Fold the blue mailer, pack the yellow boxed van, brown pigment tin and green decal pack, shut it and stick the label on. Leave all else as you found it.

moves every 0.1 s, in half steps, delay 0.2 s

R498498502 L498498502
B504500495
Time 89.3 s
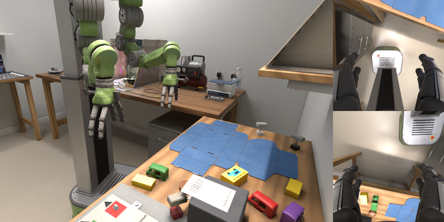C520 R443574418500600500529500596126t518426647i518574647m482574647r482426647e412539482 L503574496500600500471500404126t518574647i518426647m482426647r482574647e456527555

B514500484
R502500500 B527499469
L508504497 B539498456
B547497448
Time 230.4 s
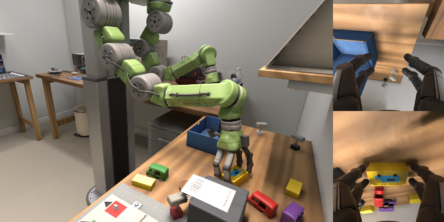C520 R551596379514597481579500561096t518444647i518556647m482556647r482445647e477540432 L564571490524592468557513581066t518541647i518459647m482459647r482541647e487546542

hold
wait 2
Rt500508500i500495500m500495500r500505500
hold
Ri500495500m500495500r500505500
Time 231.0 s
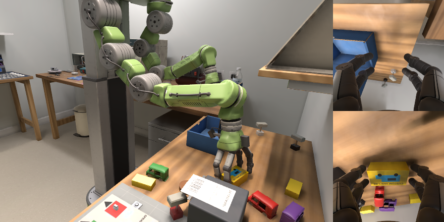C520 R551596378514597481579500561096t518444647i518556647m482556647r482445647e477540432 L564571490524592468557513581066t518541647i518459647m482459647r482541647e487546542

Rt500501500i500495500m500495500r500505500
Ri500495500m500495500r500505500
Rt500501500i500495500m500495500r500505500
Rt500502500i500495500m500495500r500501500
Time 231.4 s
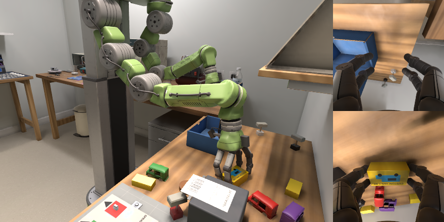C520 R551596378514597481579500561083t518451647i518550647m482550646r482450647e477540432 L564571490524592468557513581066t518541647i518459647m482459647r482541647e487546542

Rt500503500i500501500m500500501
Rt500501500i500497500m500497500r500504500
Rt500506500i500490500m500489500r500512500
Rt500510500i500482499m500481499r500518499
Rt500512499i500481498m500481498r500519498
hold
Rr500519498
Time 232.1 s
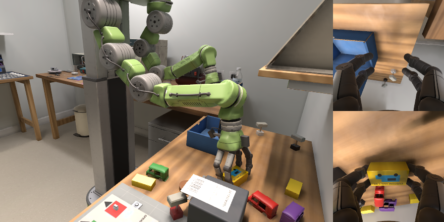C520 R551596378514597481579500561076t518453647i518545647m482545647r482453647e477540432 L564571490524592468557513581066t518541647i518459647m482459647r482541647e487546542

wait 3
R498498502
hold
hold
R498470504
R494440504
R482426501
R466428498
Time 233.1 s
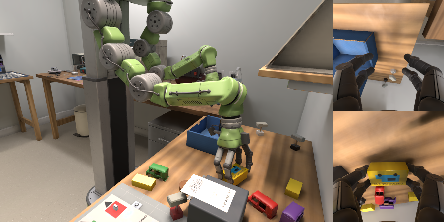C520 R551592379515597481579500561075t518453646i518545647m482545647r482453646e477540432 L564571490524592468557513581066t518541647i518459647m482459647r482541647e487546542

R441434494500498500500
R419444496500496500500
R405462513500494502500
R404478535500492502500
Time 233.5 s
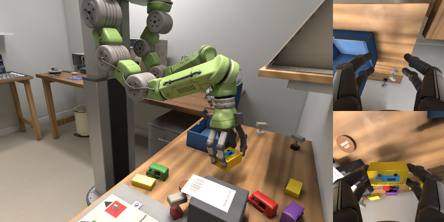C520 R541577378515597481579500562075t518453646i518545647m482545647r482453646e473539432 L564571490524592468557513581066t518541647i518459647m482459647r482541647e487546542

R416490556500490502500
R433496575502488502500
R466498591502488502500
R499500600500488502500
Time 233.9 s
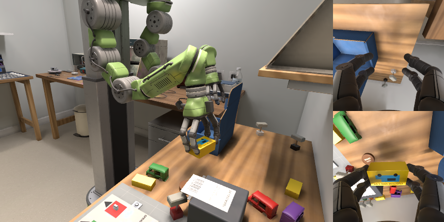C520 R523573387517597482574500567075t518453646i518545647m482545647r482453646e459545440 L564571490524592468557513581066t518541647i518459647m482459647r482541647e487546542

R521500603500488502500
R533500600502488502500
R539502597502488500500
R543502593502490500500
